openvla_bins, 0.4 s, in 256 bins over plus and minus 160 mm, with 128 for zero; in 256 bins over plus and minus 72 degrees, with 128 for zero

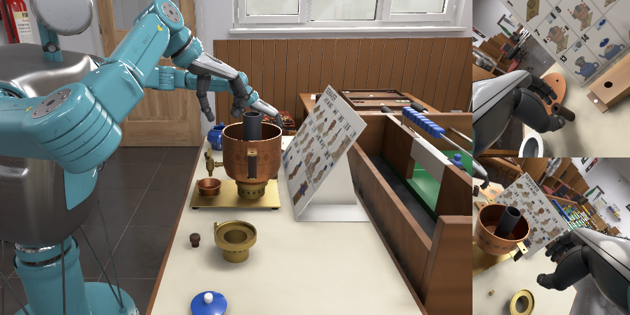R -28 -94 780, 9 90 43, 95 -21 25, 37, tips 15 21 124, 24 73 125, 7 73 125. L 122 -86 1362, 7 92 39, -100 6 6, 36, tips 15 -21 124, 24 -72 125, 6 -72 125. Base. Camera 529, -1 -92 -40

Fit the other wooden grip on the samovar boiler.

128 128 128 128 128 128 100 128 128 128 128 128 128 128 128 128 128 145 135 128 128 128 96 128 128 128 128 128 128 128 128 128 128 128 128
